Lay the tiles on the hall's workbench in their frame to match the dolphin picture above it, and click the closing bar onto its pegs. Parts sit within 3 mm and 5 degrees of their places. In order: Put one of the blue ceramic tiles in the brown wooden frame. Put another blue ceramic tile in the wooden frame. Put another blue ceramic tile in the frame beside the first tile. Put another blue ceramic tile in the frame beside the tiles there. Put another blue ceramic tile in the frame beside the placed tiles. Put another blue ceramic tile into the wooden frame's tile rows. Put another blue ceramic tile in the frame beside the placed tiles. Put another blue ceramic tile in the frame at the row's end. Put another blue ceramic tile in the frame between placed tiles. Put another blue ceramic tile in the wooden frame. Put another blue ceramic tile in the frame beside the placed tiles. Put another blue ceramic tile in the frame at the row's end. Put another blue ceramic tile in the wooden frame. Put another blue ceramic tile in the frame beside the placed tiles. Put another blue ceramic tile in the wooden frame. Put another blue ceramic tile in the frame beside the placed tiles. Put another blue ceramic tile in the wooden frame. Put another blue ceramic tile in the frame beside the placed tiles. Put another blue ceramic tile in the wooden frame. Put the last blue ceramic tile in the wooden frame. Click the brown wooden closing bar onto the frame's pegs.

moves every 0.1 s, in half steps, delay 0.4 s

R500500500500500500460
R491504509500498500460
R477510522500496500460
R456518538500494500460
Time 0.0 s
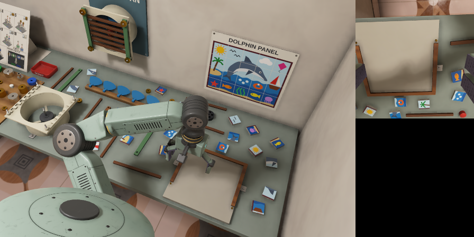C549 R513705379500600500409500542120e428676378

R441524553500492500460
R429530565500490500463e439518466
R419534574500488500500e435510455
R412536577501488502500e438508451
R411538580501488502500e447504451
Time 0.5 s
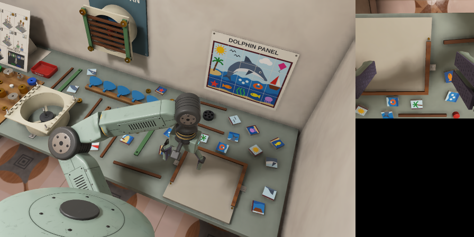C549 R506707384500600500408500539096e424679378

R413536579503488501500e456512461
R411534580502488499500e462528475
R413536579500488500500e471530485
R413536579501488502500e478502475
R413536579503486501500e483496477
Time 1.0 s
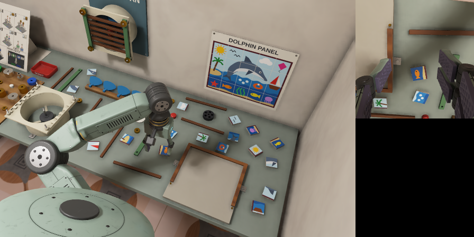C549 R485716404500600499404500530064e409683368

R415534578503486501500e489508490
R416536580503488501500
R412538582501488502500
R415534578501488502500
R413536579503488501500
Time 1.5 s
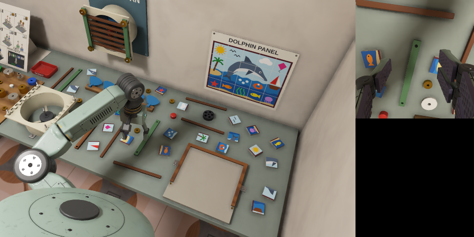C549 R462726424500600499402501519064e402687362

R421534573503488501500
R432532564503490501500
R453528547503492501500
R476528529
R492522512
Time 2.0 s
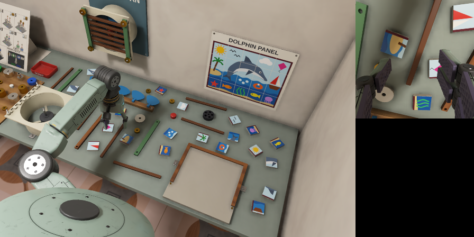C549 R442734442500600499400500509064e401693364

R500510504
hold
hold
hold
hold
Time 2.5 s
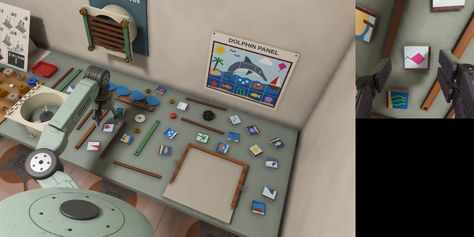C549 R431742453500600500400500503064e403698368

R496526502
R493548503
R493544503
hold
hold
hold
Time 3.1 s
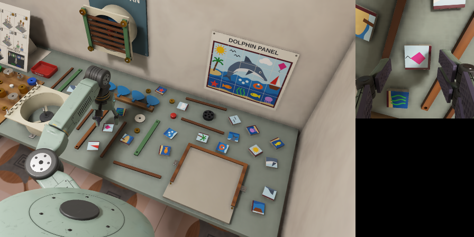C549 R431743453500600501400500503064e403699368

R500502500
R500504500
R500508500
R500510500
R500512500
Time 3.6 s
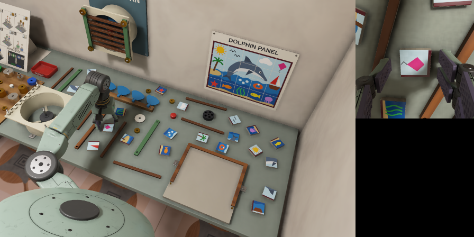C549 R430749453500600500400500503064e402701368

R500510500
R500510500
R500510500
R500510500
R500510500
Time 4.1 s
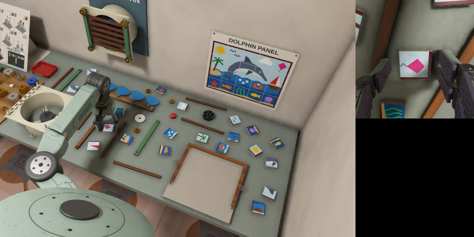C549 R430751453500600500400500503064e402702368

R500510500
R500500500
hold
hold
hold
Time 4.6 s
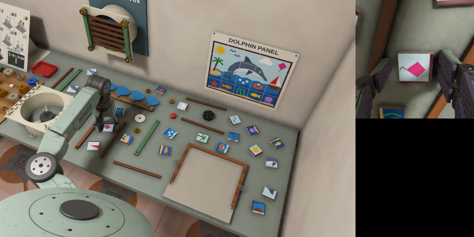C549 R430753453500600500400500503064e401703368

hold
hold
R500500500500500500475
R500498500
R500494500
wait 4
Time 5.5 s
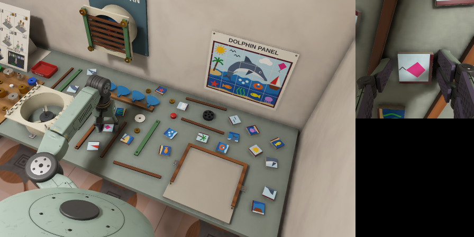C549 R430753453500600500400500503058e402703368

R500500500500500500493
R500496500500500500504
R500478500
R505454498500496500500
R525440488500476500500
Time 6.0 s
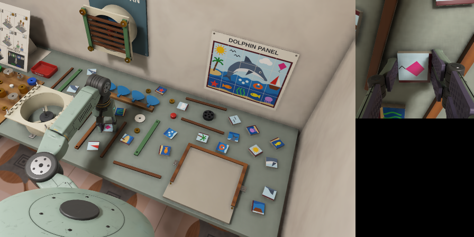C549 R430752453500600500400500503044e402703368

R552440479500450500500
R580462468498424501500
R603484460499404498500
R611500459499396498500
R614500455499392498500
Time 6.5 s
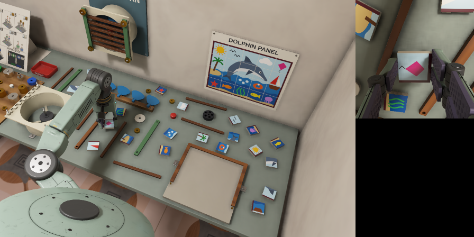C549 R433743452500600501400500492044e403699368

R615500454499392498500
R614500455499392498500
R613500458499394498500
R614500457499390498500
R608500458499394498500e549452515
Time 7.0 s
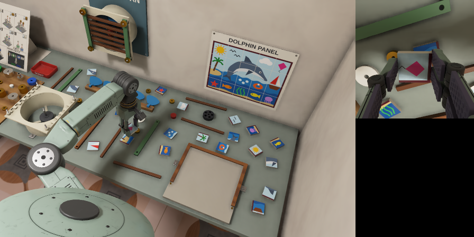C549 R460740441500600500442500418044e406691369

R608500458499396498500e551464521
R608500458500396500500e553484531
R608500458500396500500e553506540
R608500458500396500500e555516543
R606500458501398497500e558526546
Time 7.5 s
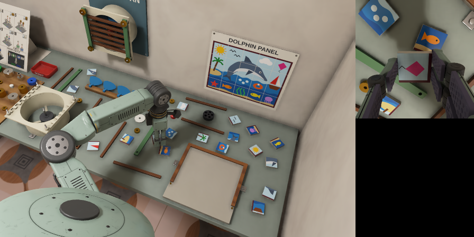C549 R488740430500600500532500405044e416681373

R608500458501396497500e568522544
R612500456500392500500e578518541
R612498456500392500500e588518539
R612500456500392500500e591510531
R613500458500392500500e596512527
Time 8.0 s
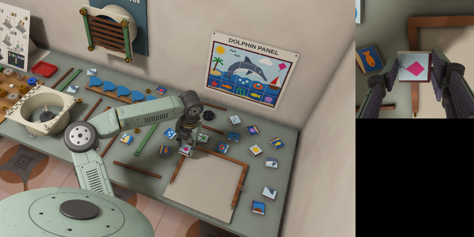C549 R516740419500600500595500468044e431682383

R612500456502392499500e600500516
R601504461501402497500
R589508464501412497500
R560516477499440498500
R530528489500470500500
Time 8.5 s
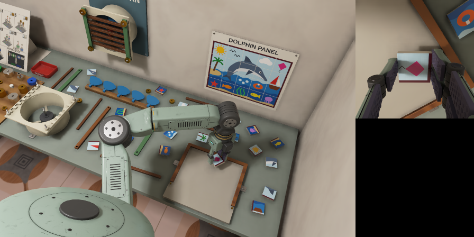C549 R545740408499600500581501558044e454685392

R507526497
hold
R498502501
hold
hold
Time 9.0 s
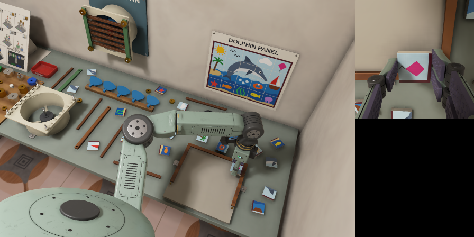C549 R562744401499600500539500592044e472683393

hold
R496502502
R494506501
R494514501
R498520501
R500518500
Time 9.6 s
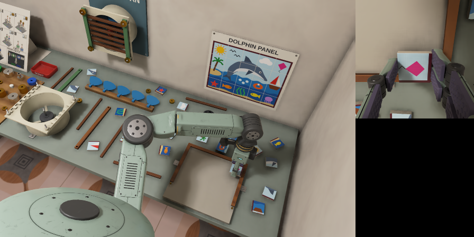C549 R561745401499600500539500592044e472684393

R504512498
R505506498
hold
R502500499
R502500499
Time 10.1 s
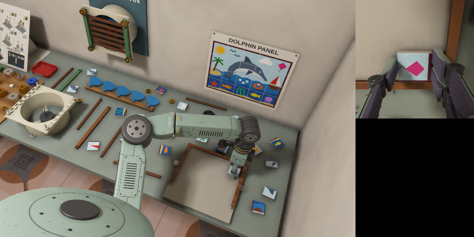C549 R561749402499600500539500592044e471685394

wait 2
R502500499499500498510
hold
R500500500500500500500
hold
R499498498507500497500
R499492498522500490500e476486496
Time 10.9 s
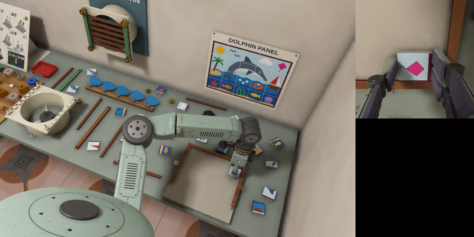C549 R561749401499600500539500592044e472686394

R499488503525500488500e475496498
R505492511518500492500e486510504
R509498520509500496500e501516506
R511502524e509512505
R509500520
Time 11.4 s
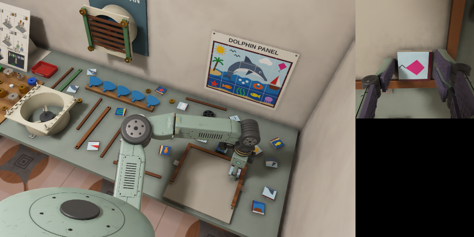C549 R561749401503600507539493592054e469684393

R507500515
hold
R502502504
hold
hold
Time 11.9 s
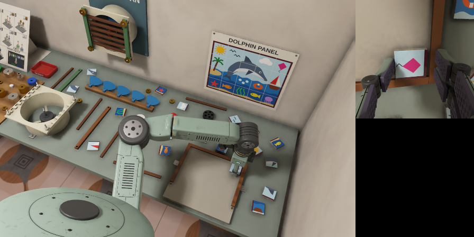C549 R563748405507599516539483591054e469687394

R498484496
R500466496501502502500
R517460512499514503500
R538466535496528506500
R560480559492542510500
R568492568490550511500
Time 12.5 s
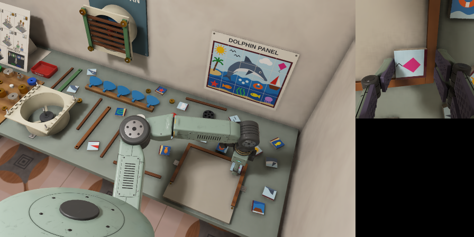C549 R564747406506599515538483591054e469687394

R574500572487554510500
R569506570488550508500
R560518559492542506500
R545528546495532504500
R527534525498520501500
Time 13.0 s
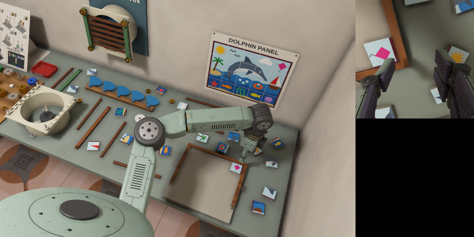C549 R574739416503600509563491578054e484688393

R509532511502508499500
R500520504
R501508502
hold
hold
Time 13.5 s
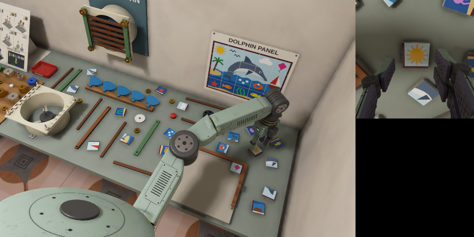C549 R588744429500600499585501553054e509697387

R497516499
R497528497
R497530499
R500518500
R500508500
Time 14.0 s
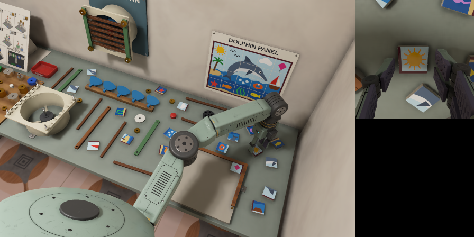C549 R588747429500600500585500553054e508698388

hold
hold
hold
R500500500500500500485
hold
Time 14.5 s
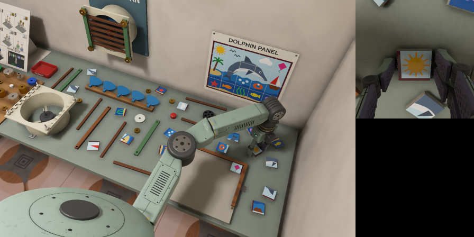C549 R587752429500600500585500553054e506700389

hold
hold
hold
hold
R500490500500500500493
R500470500500500500504
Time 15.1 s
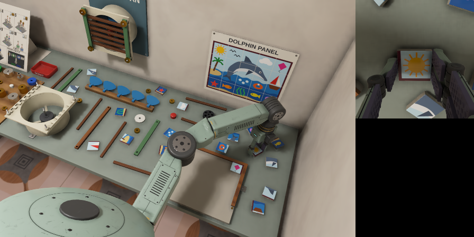C549 R587752429500600500585500553044e506700389

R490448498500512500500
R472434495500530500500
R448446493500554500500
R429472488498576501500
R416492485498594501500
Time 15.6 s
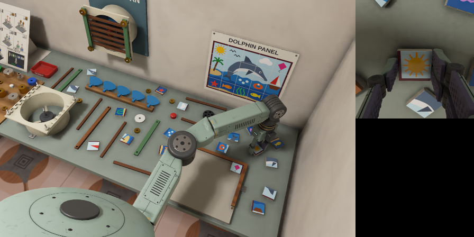C549 R587749429500600500585500552044e507699389

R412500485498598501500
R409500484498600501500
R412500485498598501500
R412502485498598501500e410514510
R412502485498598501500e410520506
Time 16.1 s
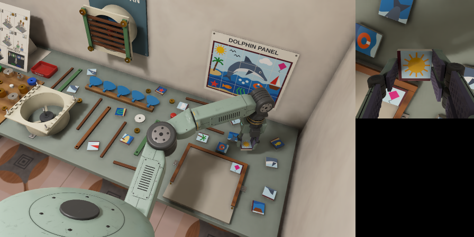C549 R571740426500600501600500494044e491693393

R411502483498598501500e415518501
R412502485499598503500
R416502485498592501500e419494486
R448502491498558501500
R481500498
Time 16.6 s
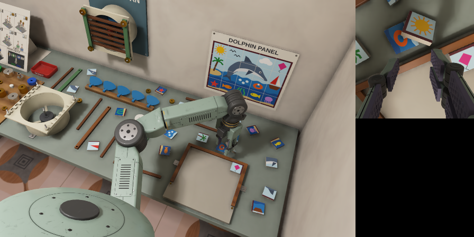C549 R549740422501600501560500420040e465695397

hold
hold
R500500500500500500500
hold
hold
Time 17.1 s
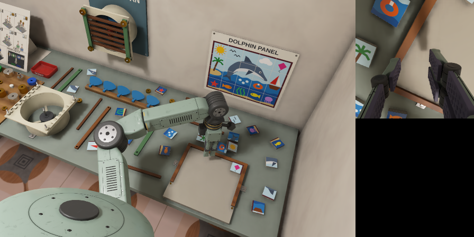C549 R535740420501600500512500401038e450695395

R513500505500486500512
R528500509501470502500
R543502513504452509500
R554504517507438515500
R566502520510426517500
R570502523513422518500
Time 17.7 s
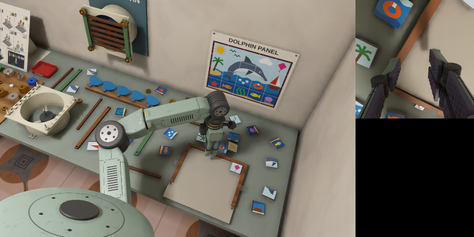C549 R537740421501600500519500402041e451695395

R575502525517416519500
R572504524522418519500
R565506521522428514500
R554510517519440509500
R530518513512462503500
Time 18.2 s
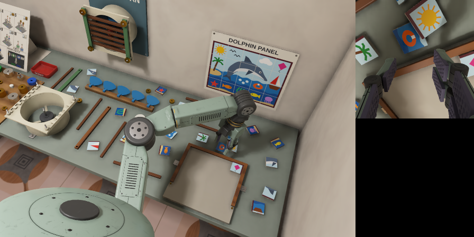C549 R552740426485599503570512430050e473690395

R510524507
R497518503502496499500
hold
R500500500
hold
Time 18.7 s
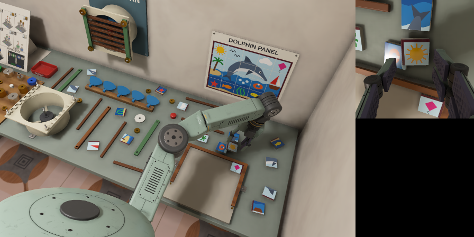C549 R565743430474596506593527477050e499691390

R500502500
R496510502
R495520502
R495524502
R496522502502502499500
R496516500
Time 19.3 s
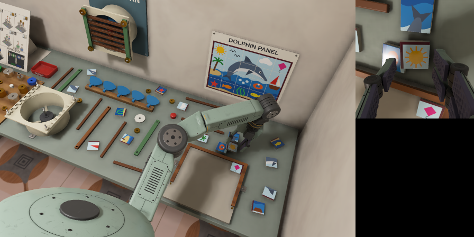C549 R565745430474596506594527477050e498692391

R496512500
R498506501
hold
hold
hold
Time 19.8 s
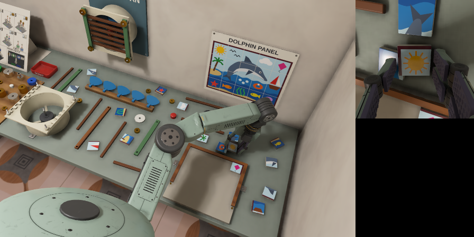C549 R564750431474596507594527477050e496694392

R500500500500500500489
hold
hold
hold
hold
R500500500500500500493
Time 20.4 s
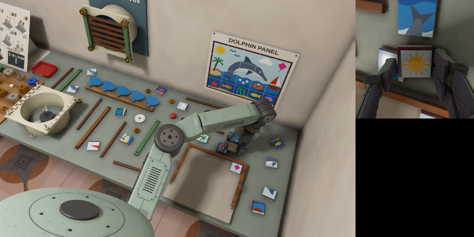C549 R563751431475596507594526477049e495694392

R504490498500500500504
R507470497
R497452493499500498500
R471446485498504495500
R435456479495508489500
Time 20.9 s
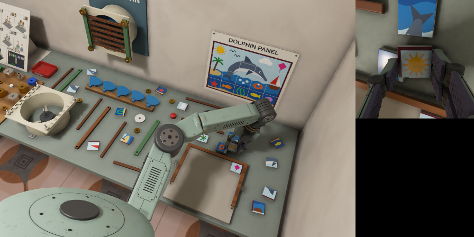C549 R563751431475596507594526477044e495694392

R407478474492510482500
R388494472489512476500
R380500469488512475500e320508500
R389502469491512475500e339518489
R405508475494510481500e369524483
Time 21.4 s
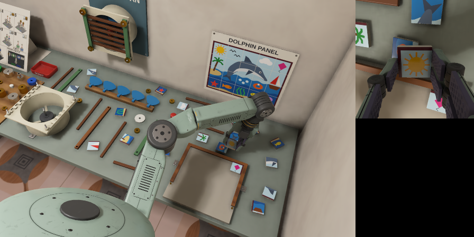C549 R558740428479597507594522473044e487688392

R430516481495508489500
R465526490
R489526496
hold
hold
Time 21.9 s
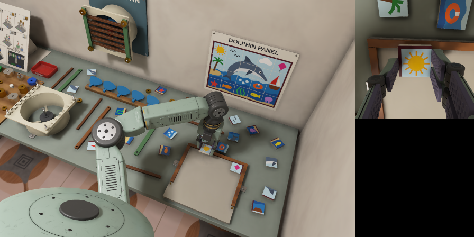C549 R531740421499600502593501463044e446689392

R498500501
hold
hold
R499500498507500497500
R497502497515500493500
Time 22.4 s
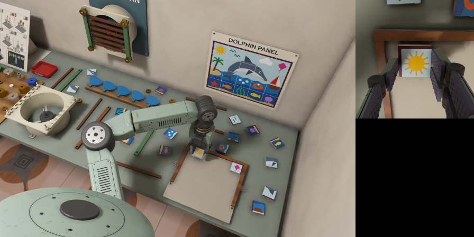C549 R526744419501600500592499462044e440692391

R497508497513500494500
R499516498
R501520502
R502514504
R502506504
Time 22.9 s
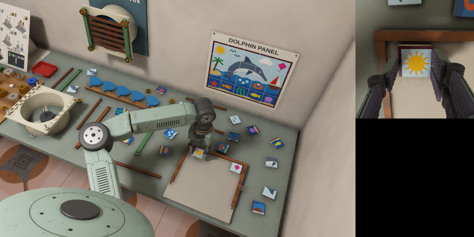C549 R526745419503600506592499462044e438692390

R502502504
R502502504
hold
hold
R500502500500500500510
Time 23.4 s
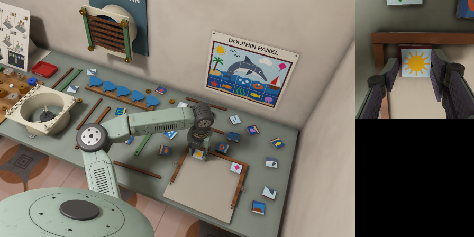C549 R526748420504600507592499462044e437693390

hold
hold
hold
hold
R500500500502500505500
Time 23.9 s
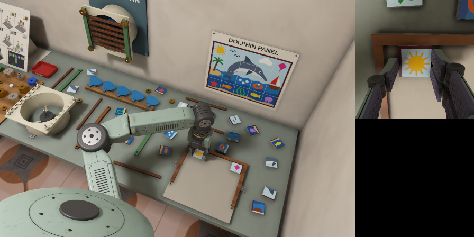C549 R526748420504600508592499462046e437693390

R501502502503500512500
R503500501506500517500
R502496499505500522500
R495496502501500522500
R486496508496500515500
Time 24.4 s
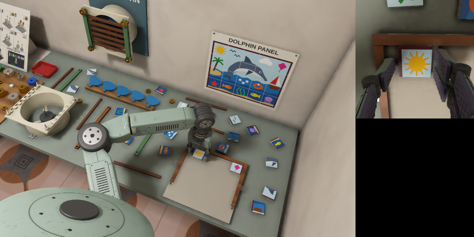C549 R526748420502600509592502462054e438693390

R479500512493498510500
R475500512494498505500
R482500508
R489500505
R496500502
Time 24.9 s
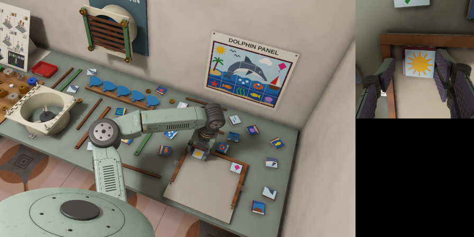C549 R525748421486599509591516462054e446688391

R498500501
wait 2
R504478498
R499458498500502500500
R464456499497514499500
R418470504495526498500
